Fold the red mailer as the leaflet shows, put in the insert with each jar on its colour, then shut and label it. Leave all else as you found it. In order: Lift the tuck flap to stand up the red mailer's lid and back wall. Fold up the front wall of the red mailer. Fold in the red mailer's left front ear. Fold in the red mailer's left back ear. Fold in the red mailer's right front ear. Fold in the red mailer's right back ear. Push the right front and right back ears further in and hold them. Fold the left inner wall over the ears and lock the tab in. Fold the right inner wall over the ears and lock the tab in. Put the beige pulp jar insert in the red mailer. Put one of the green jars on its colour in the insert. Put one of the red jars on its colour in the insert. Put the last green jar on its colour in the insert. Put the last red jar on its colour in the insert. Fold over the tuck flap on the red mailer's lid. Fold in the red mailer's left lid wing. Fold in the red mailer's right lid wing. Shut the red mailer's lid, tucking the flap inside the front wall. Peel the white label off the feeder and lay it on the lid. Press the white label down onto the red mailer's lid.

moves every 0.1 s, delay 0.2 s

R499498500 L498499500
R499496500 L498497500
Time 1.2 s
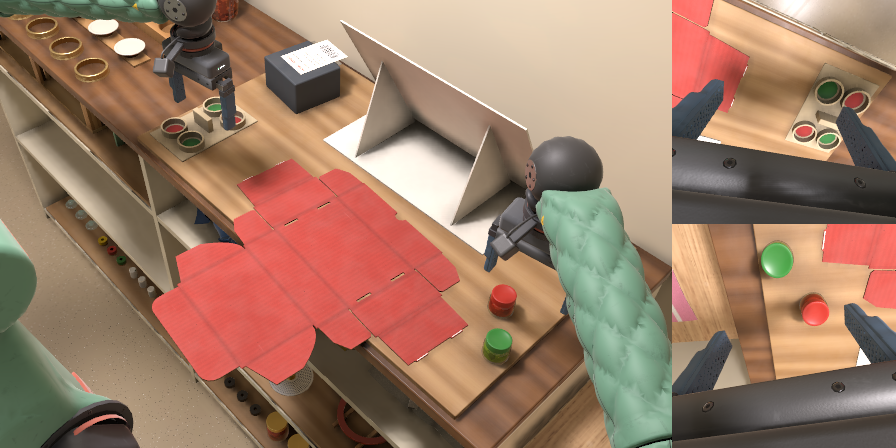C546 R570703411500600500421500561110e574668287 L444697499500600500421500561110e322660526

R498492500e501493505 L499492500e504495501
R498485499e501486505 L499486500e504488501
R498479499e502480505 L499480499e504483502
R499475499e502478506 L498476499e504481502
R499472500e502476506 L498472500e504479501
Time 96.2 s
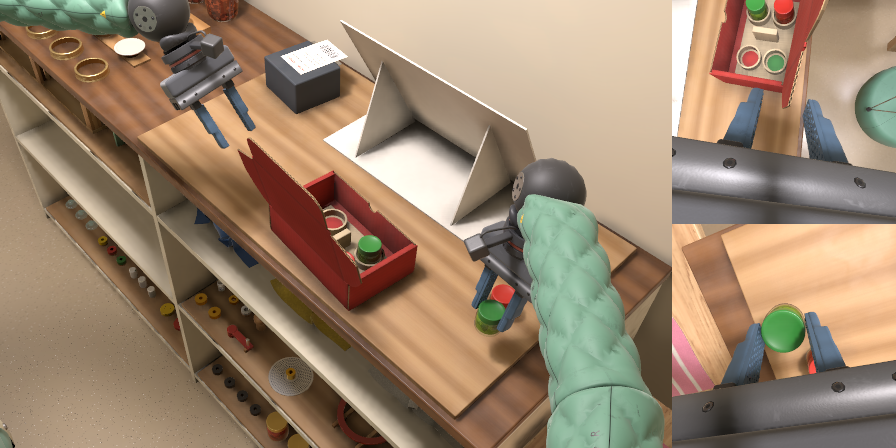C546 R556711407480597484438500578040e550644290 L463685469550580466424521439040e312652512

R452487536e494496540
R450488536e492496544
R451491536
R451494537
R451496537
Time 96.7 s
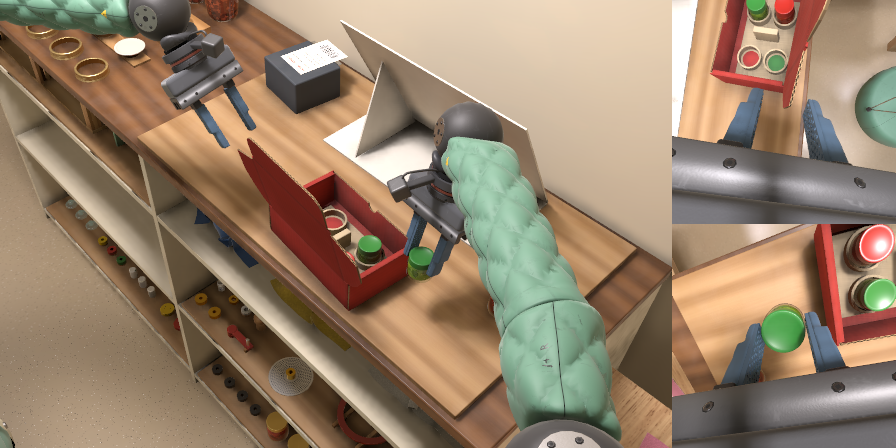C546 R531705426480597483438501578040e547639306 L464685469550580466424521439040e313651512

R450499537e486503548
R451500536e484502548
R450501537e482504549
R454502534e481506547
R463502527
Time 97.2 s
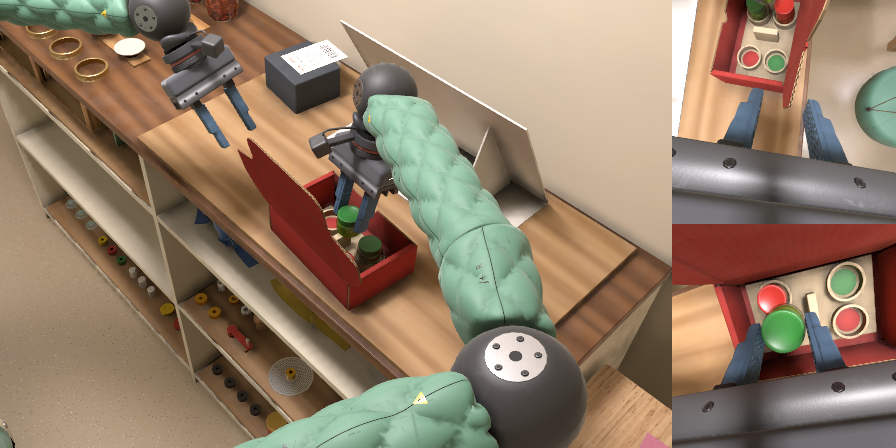C546 R504705446480597483438501579040e540639328 L464685469550580466424521439040e313651512

R472501520
R484499510
hold
hold
hold
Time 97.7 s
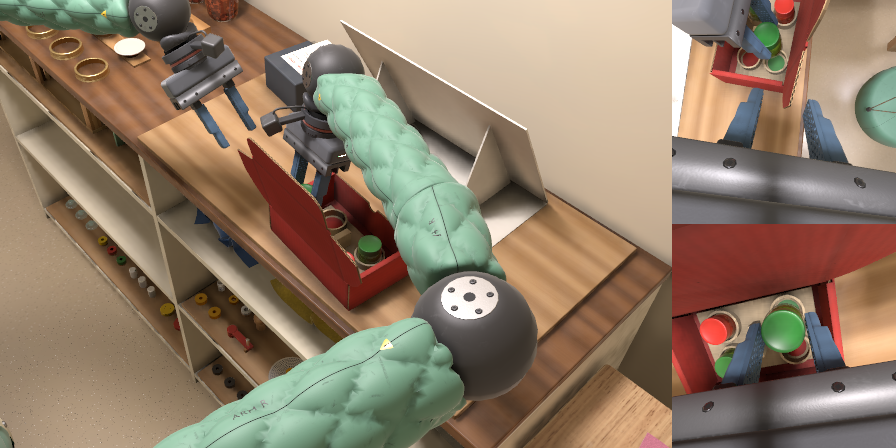C546 R489706457480597483438501578040e533640344 L464685469550580466424521439040e313651512

R500511499
R500524499
R500529498
R500525498
R499515498
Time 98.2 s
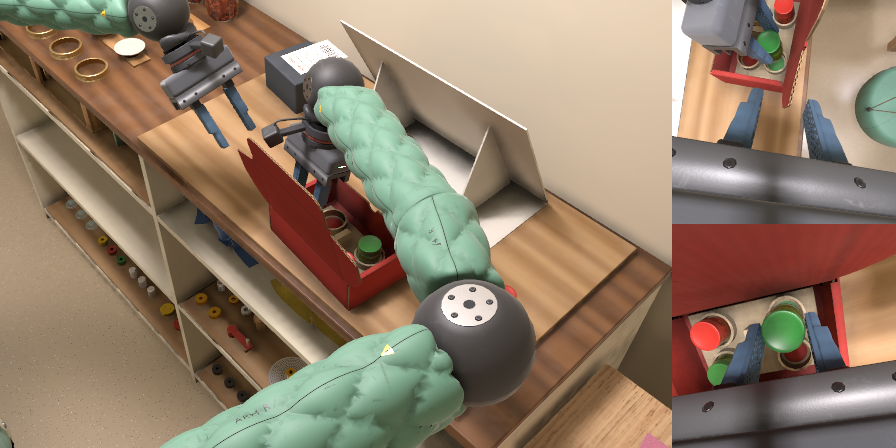C546 R489713457480597484438500578040e533643344 L463685469550580466424521439040e313651512

R499505498
R499503498
R499507498
R500510499
R500509499e497506506
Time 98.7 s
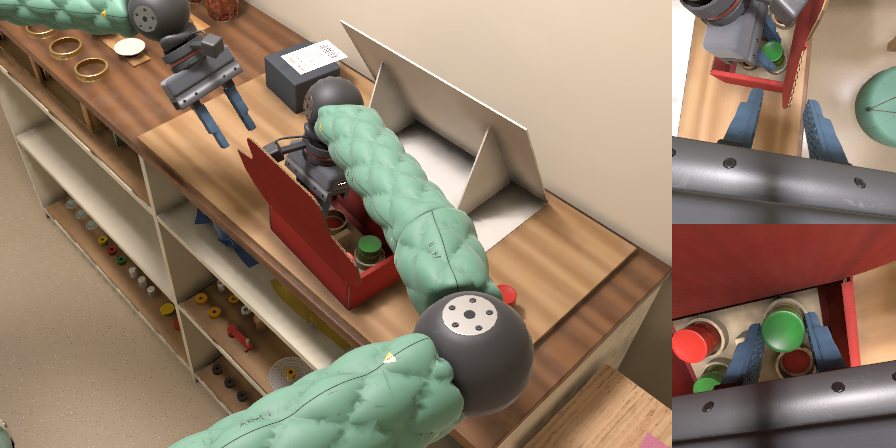C546 R489720457480597484438500579040e534647345 L463685469550580466424521439040e313651512

R500504499e497505506
R499500499500500500513e497505506
hold
hold
hold
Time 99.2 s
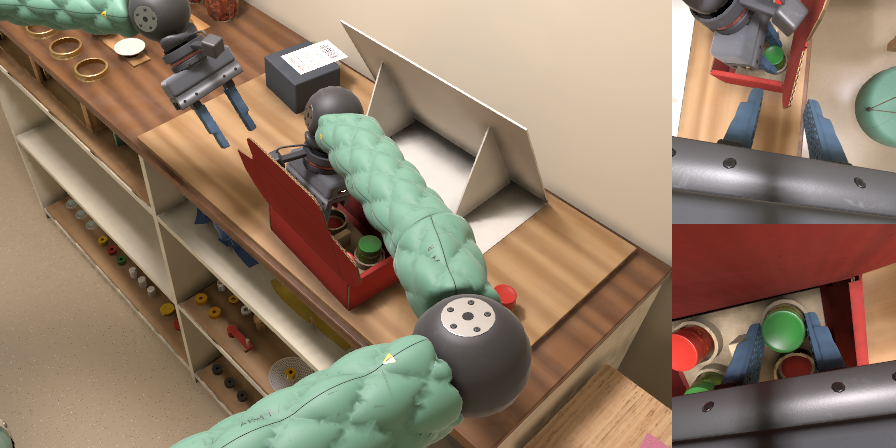C546 R489724457480596483438500579050e533649345 L464685469550580466424521439040e313651512

R500496499
R500483499
R500469498
R503462496501500499500
R509464493
R524474488502500498500e504488489
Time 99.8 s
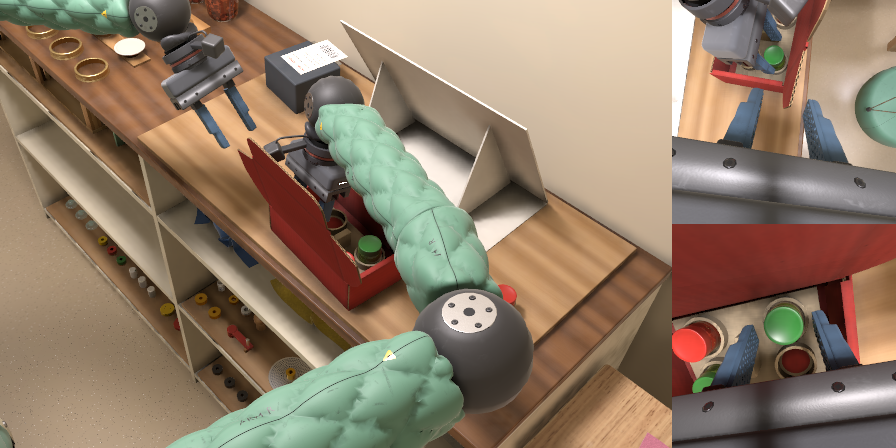C546 R489720457480597484438500579053e533646345 L464685469550580466424521439040e313651512

R540486481502500497500e509494479
R550494476503500496500e512499473
R554495474503500496505e512500471
R556496473503500496500e511500471
R556498473503500495500e510502471
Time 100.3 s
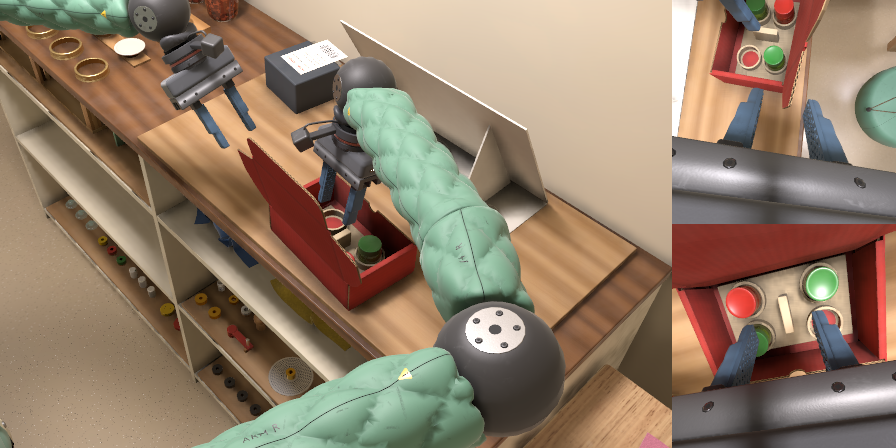C546 R505707450484598487438500578053e538639333 L464685469550580466424521439040e313651512

R554502474503500495500e509505473
R555504474503500495506e508506475
R556507473503500496500e508509474
R556509473504500496500e507510476
R554511473504500495500
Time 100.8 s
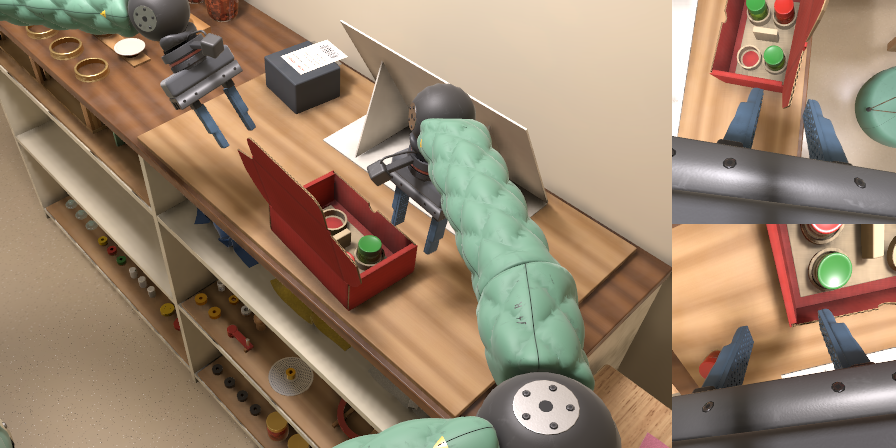C546 R535707437492599493438500578064e544638315 L463685469550580466424521439040e313651512

R550511475503500495500
R542508480502500496500
R531506485502500497500
R516502492
R505499496
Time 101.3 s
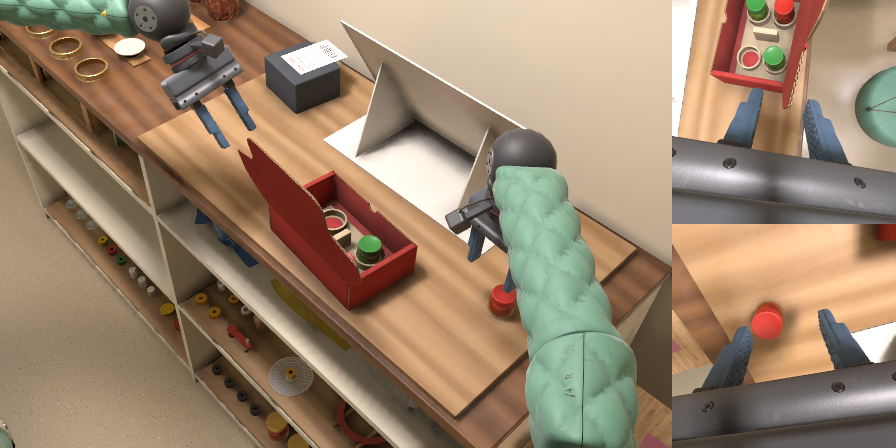C546 R563713425499600499438500578064e548642300 L464685469550580466424521439040e312651512

hold
hold
R500511498
R500524497
R500529497
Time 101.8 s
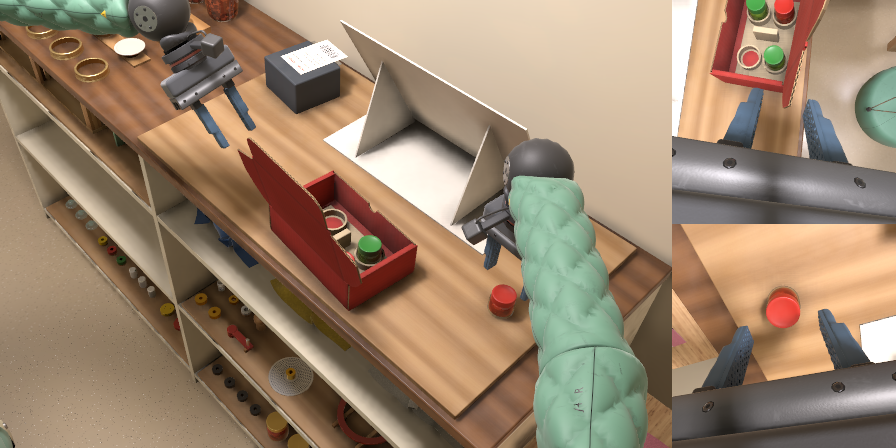C546 R567714424500600500438500578064e549643298 L463685469550580466424521439040e312652512

R500523498e500513510
R499513499
hold
hold
R500498498500500500472
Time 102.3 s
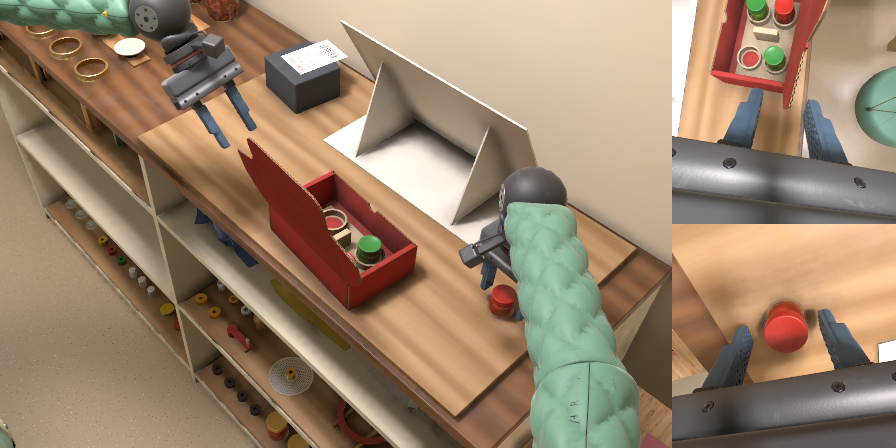C546 R567726423500600500438500578064e549648299 L464685469550580466424521439040e312651512

hold
hold
hold
hold
hold
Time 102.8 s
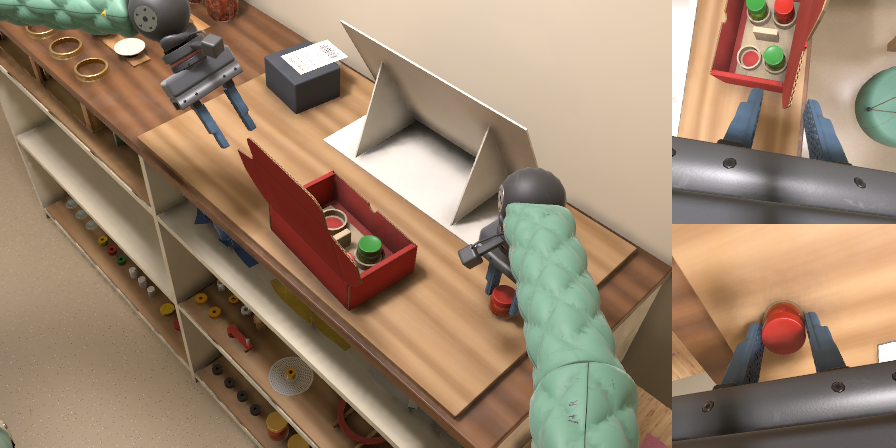C546 R567726423500600500438500578040e549648299 L464685469550580466424521439040e312651512

R499496499
R499483499
R497469500
R489463506
R477466513
R464474523
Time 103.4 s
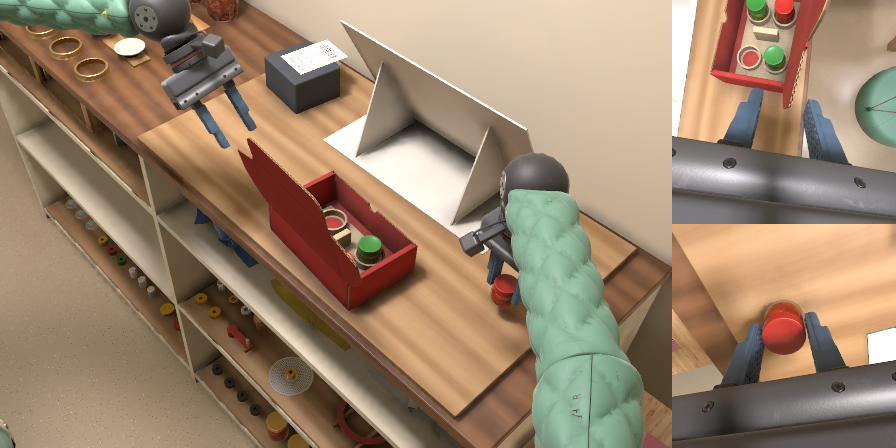C546 R566718424500600500438500578040e549645299 L464685469550580466424521439040e312651512

R454480530e493492534
R449486532e492494536
R448487533e490493539
R447490532
R447492533
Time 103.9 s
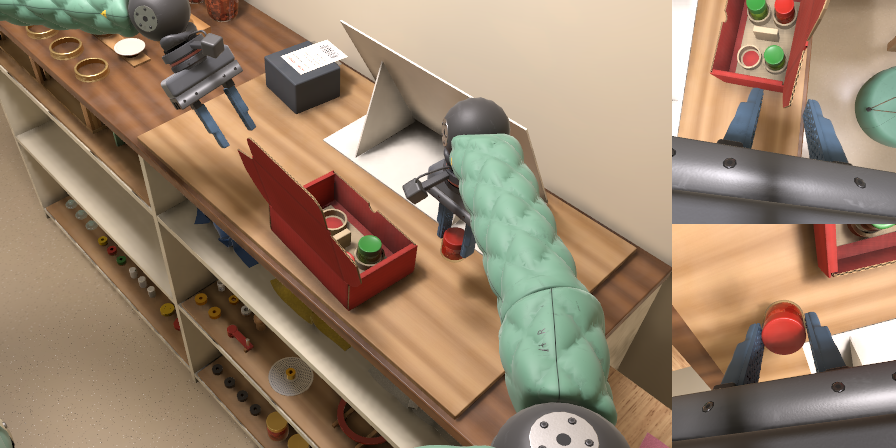C546 R545707437500600499438501578040e546638309 L463685469550580466424521439040e312651512

R449495532
R448498533
R448501533e483504545
R450502531e481502545
R458501526
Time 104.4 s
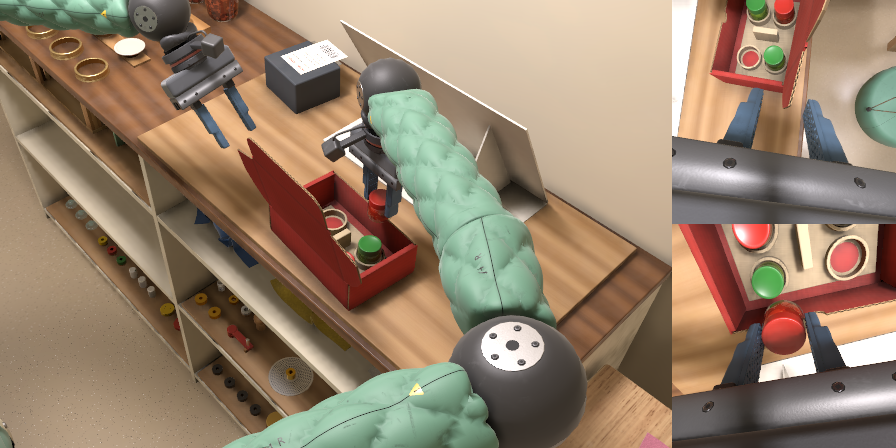C546 R517705455500600499438501578040e539635329 L464685469550580466424521439040e313651512

R469501518
R484500508
hold
hold
hold
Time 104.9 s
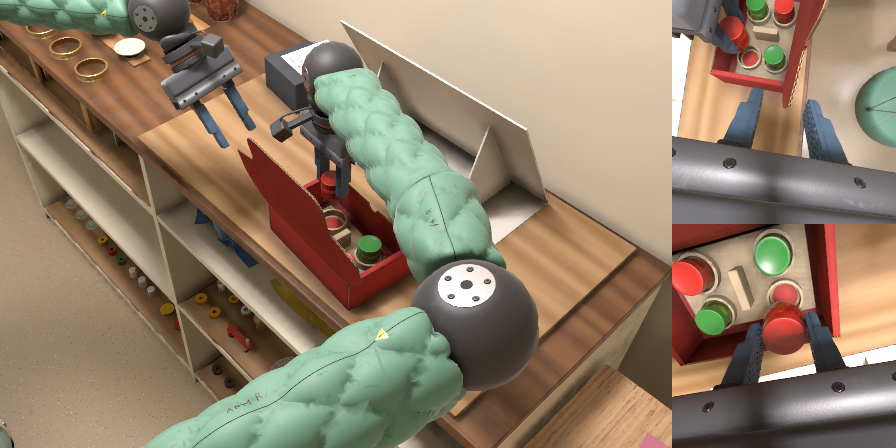C546 R500707466500600500438501578040e532635344 L463685469550580466424521439040e313651512

R500510499
R500523500
R500530499
R500526499
R500515498
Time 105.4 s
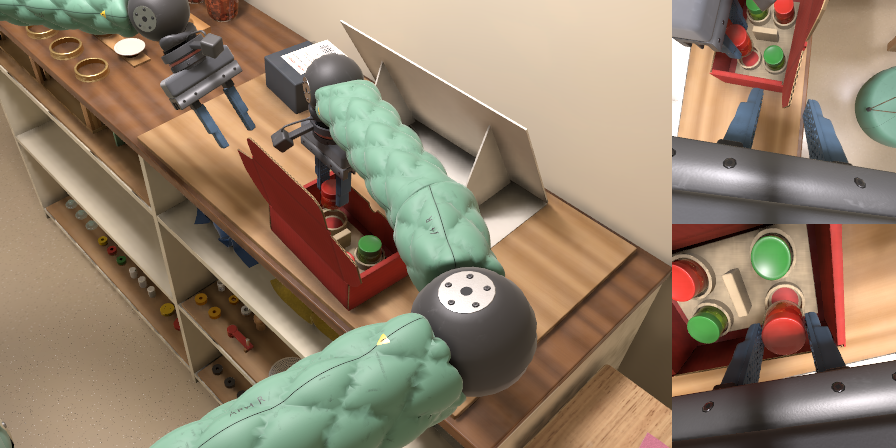C546 R500713466500600499438501578040e532638344 L463685469550580466424521439040e313651512

R500504498
R499503499
R499508499
R500510499
R500509499
